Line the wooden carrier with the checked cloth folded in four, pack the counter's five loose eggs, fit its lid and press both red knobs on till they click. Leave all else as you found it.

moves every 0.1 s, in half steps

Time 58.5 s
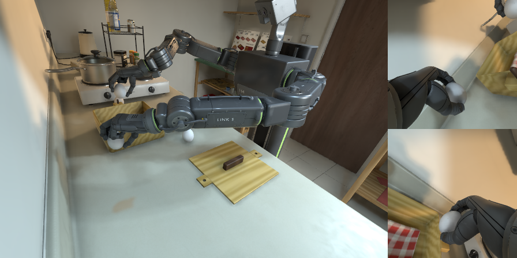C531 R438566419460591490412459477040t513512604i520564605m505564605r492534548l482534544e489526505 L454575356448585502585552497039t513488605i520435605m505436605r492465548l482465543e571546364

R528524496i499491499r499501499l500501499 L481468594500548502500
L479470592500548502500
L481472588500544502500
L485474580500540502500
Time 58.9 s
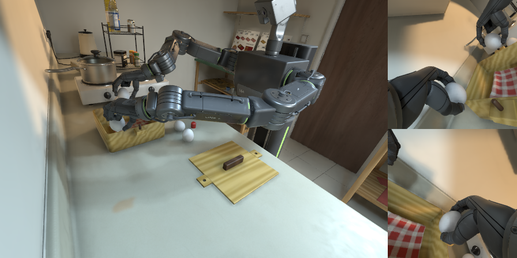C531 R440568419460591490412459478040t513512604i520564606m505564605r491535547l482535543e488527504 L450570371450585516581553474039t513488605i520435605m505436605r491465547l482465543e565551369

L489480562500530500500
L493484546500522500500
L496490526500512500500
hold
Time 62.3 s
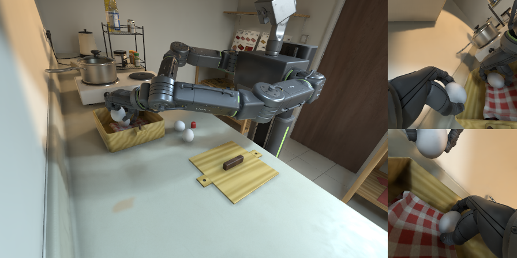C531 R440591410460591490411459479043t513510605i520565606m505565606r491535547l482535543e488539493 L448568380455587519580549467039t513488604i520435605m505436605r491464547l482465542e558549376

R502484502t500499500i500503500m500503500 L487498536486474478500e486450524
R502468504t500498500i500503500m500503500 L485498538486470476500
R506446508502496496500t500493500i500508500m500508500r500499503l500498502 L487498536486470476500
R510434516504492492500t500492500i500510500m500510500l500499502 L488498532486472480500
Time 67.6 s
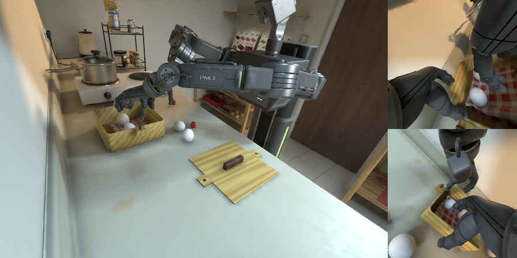C531 R480572410500600500418500443064t513501605i520577606m505578606r492534555l482532550e492520499 L456570387473596498594526479063t513499605i520423606m505423605r491466555l482466549e564532372

R609516426e543466405 L570460393500516502500
R607518428500500500500e547474405 L574476389500516502500l501500501
R597520437e545484413 L570488395500514500500
R583522447 L563496407500514500500
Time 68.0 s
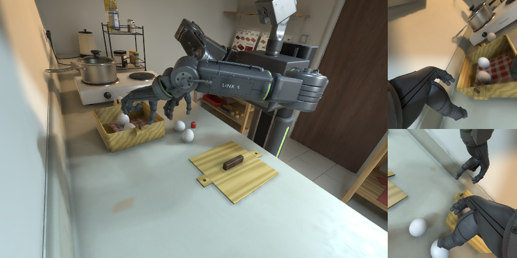C531 R497576397500600500418500443064t513501605i520577606m505578606r492534555l482532550e499515484 L468564369472596501592527471063t513498605i520423606m505423605r492466555l482466550e575535362

R557526465 L543510435500510498500l500501501
R532528482 L525520464500508498500
R514522496 L510520488
hold
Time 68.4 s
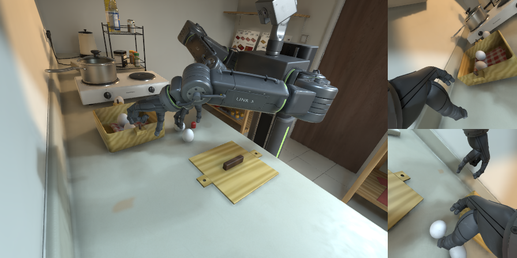C531 R505580392500600500418500443064t513501605i520577606m505578606r492534555l482532550e502517477 L474567360472596503590527466063t513498605i520423606m505423605r492466555l482467550e579539359

hold
hold
hold
hold
R498498504
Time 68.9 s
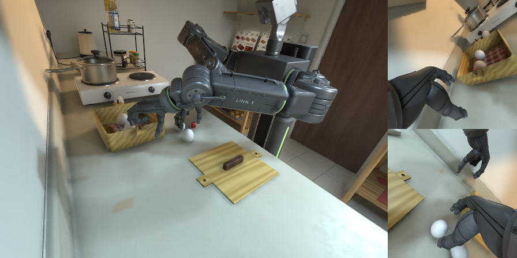C531 R505581392500600500418500443064t513501605i520577606m505578606r492534555l482532550e502517477 L474567360473596503590527466063t513498605i520423606m505423605r492466555l482467550e579539359

L498498504
R498498504
hold
hold
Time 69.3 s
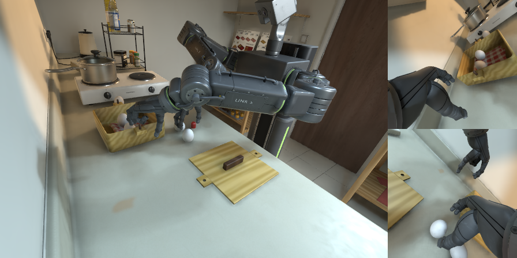C531 R504580393500600500418500443064t513501605i520577606m505578606r492534555l482532550e502517477 L473567360473596503590527466063t513498605i520423606m505423605r492466555l482467550e579539359

hold
R502516504t500502500i500498500m500498500
R502534506t500504500i500496500m500495500
R502550506t500502500i500499500m500499500
R502554506t500506500i500498500m500498499l500500499
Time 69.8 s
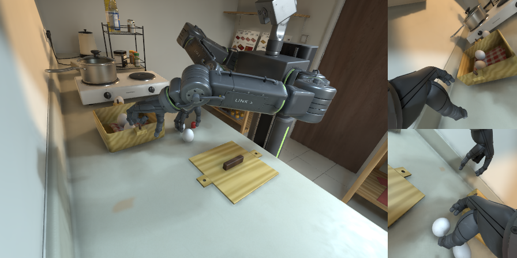C531 R505585393500600500418500443058t513504605i520575606m505574606r492534555l482532550e501519476 L473567360473596503590527466063t513498605i520423606m505423605r492466555l482467550e579539359

R502550504t500502500m500499500l501500500
R502544504t500505500i500498500m500497500e498520488
R502528504t500511500i499494500m500493500r500500498l500501498
Rt500499500i500499500m500499500r500500501l500501500
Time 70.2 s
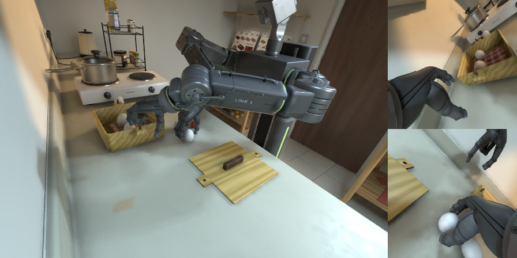C531 R505593393500600500418500443050t513509605i520572606m505572605r492534555l482533550e500523475 L473567360473596503590527466063t513498605i520423606m505423605r492466555l482467550e579539359

Rm500501500r500500501
Rr500500501l500500501
R500498502m500502500
hold
Rt500505500i500496500m500495500
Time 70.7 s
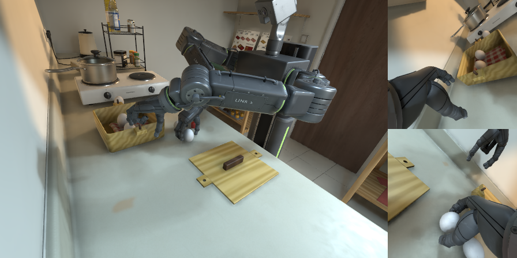C531 R505593393500600500418500443054t513506605i520572606m505573605r492534556l482533550e500523475 L473567360473596503590527466063t513498605i520423606m505423605r492466555l482467550e579539359

R502502502t500505500m500495500
Ri500496500m500495500
Rt500504500i500495500m500495500
Rt500504500i500495500m500495500
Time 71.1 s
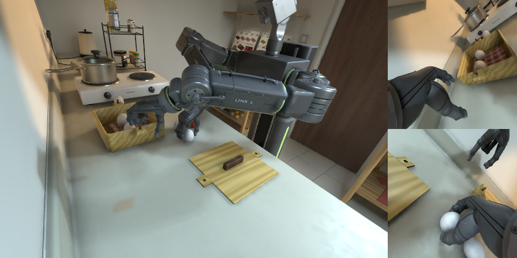C531 R505594393500600500418500443044t513511605i520568606m505567605r492534556l482533550e500523474 L473567360473596503590527466063t513498605i520423606m505423605r492466555l482467550e579539359

Rt500504500i500495500m500495500
Rt500504500i500494500m500495500
Rt499500500i500499500m500499500
Rt500507499i499497499m500497499r500500499
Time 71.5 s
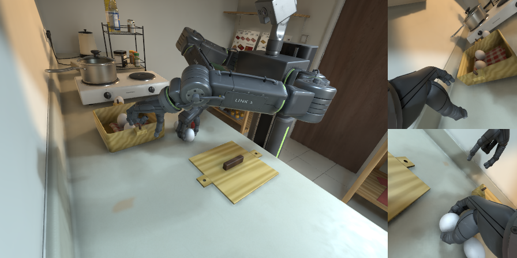C531 R505594393500600500418500443038t513512605i520563606m505563606r492534556l482533550e500523474 L473567360473596503590527466063t513498605i520423606m505423605r492466555l482467550e579539359

Rt501515498i499494499m500494498r500500497l500500498
R500490504t502520496i499492498m500492497l501500498
R500474504
R496448504t501519496i499490498m500490497r500500498l501500498
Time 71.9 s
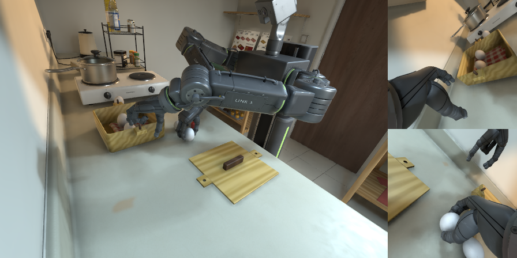C531 R505592393500600500418500443036t513514605i520563605m505563605r492534553l482533548e500522475 L473567360473596503590527466063t513498605i520423606m505423605r492466555l482467550e579539359

R492422504500498500500r500500498
R474406508500496500500r500500498l500500498e500462532
R452402517500494500500r500500498l500500498e495462544
R426414523500494500500
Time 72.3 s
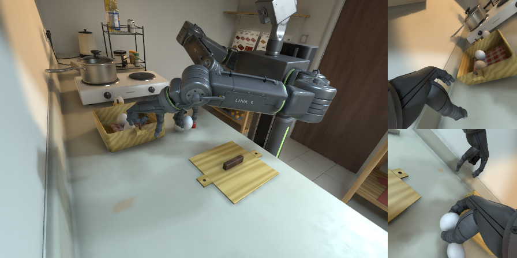C531 R501579394500600500419500441036t513514605i520563605m506563605r492533551l482533546e500516480 L473567360473596503590527466063t513498605i520423606m505423605r492466555l482467550e579539359

R400434529500494500500r500500498l500500498
R384456534500494500500
R375472538498492500500
R373482538r500501499l500501499
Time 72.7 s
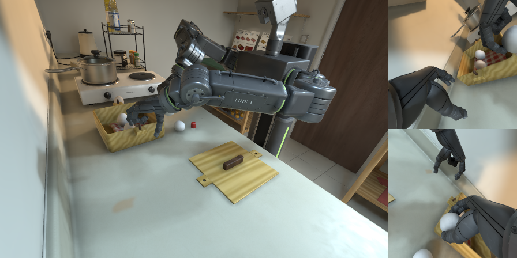C531 R483570399500600500421500438036t513514605i520563605m506563605r492533549l482533544e496516489 L473567360473596503590527466063t513498605i520423606m505423605r492466555l482467550e579539359

R373484538500494500500e477526538
R373486538500494502500e482524526
R373486538500492502500
R373486538t502519496r500501499l500501499
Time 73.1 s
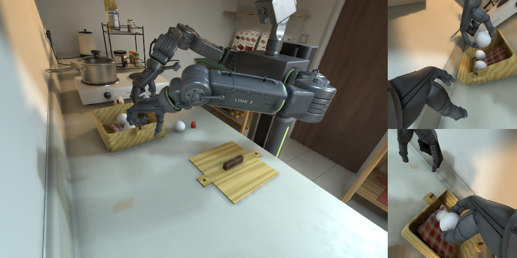C531 R461568405500600500424500435036t513514605i520563605m506563605r492534548l482534543e492521495 L473567360473596503590527466063t513498605i520423606m505423605r492466555l482467550e579539359

R373484538500494502500
R379486536500494502500
R388490534500494502500
R412500527t501519496r499501499
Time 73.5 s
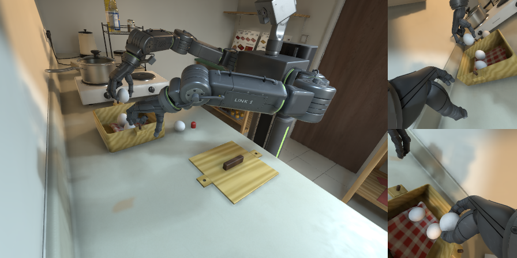C531 R440565410500600500426501432036t513514605i520563605m506563605r492535547l482535542e491526494 L473567360473596502590527466063t513498605i520423606m505423605r492466555l482467550e579539359

R444514519498496502500
R474520508
hold
R500506502500500500500
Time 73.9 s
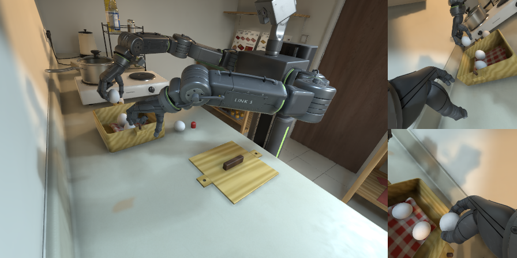C531 R433568413500600500428500431036t513514605i520563605m506563605r491536547l482535542e490530493 L473567360473596503590527466063t513498605i520423606m505423605r492466555l482467550e579539359

hold
hold
hold
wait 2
R506498502
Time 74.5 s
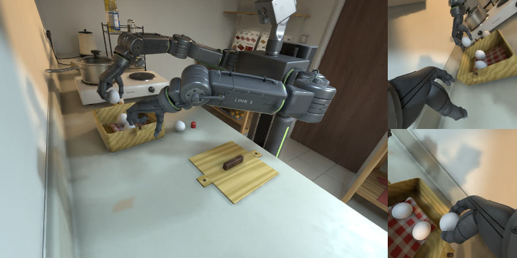C531 R433568413500600500428500431036t513514605i520563605m506563605r491536547l482535542e490530492 L473567360473596503590527466063t513498605i520423606m505423605r492466555l482467550e579539359

hold
hold
hold
R510504488 L508500516500496500500
